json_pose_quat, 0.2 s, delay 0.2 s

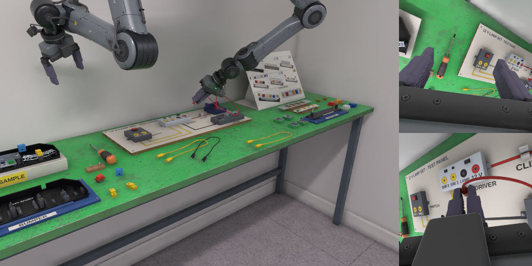R 321 -154 924, 48 51 -72, 20 -86 -47, 10. L 216 367 1098, 36 -19 -91, 45 -82 35, 94. Base. Camera -950 412 1320, 84 -39 -37, -41 -91 2
{"right": {"position": [0.321, -0.154, 0.924], "rotation": [0.265, -0.926, -0.034, -0.266], "gripper": 0.010}, "left": {"position": [0.216, 0.367, 1.098], "rotation": [0.142, 0.943, 0.261, 0.150], "gripper": 0.094}, "base": [0.000, 0.000, 0.000]}

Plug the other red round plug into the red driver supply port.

{"right": {"position": [0.360, -0.126, 0.898], "rotation": [0.081, -0.920, -0.107, -0.369], "gripper": 0.000}}
